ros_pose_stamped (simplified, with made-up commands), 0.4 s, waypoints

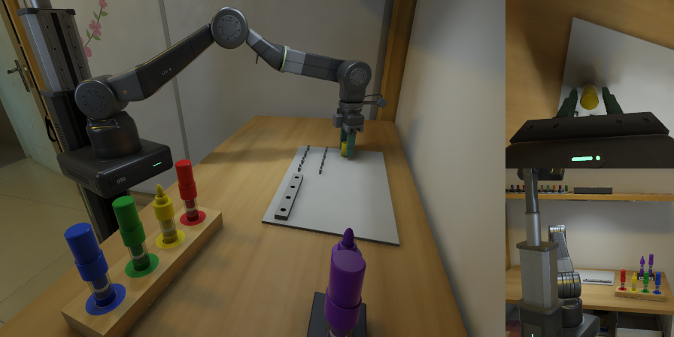R 686 402 31, 0 0 -100, 60 -80 0, 47. Base. Camera 934 -409 370, -55 71 -44, 81 59 -5
pose: {position: {x: 0.6864, y: 0.4017, z: 0.0309}, orientation: {x: -0.948, y: -0.319, z: -0.001, w: 0.001}}
gripper: {position: 0.0467}
base: {forward: 0.0000, left: 0.0000, turn_left: 0.000}

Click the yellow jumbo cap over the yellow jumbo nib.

pose: {position: {x: 0.6865, y: 0.4017, z: 0.0310}, orientation: {x: -0.949, y: -0.315, z: -0.006, w: -0.001}}
gripper: {position: 0.0177}
base: {forward: 0.0003, left: 0.0008, turn_left: -0.001}
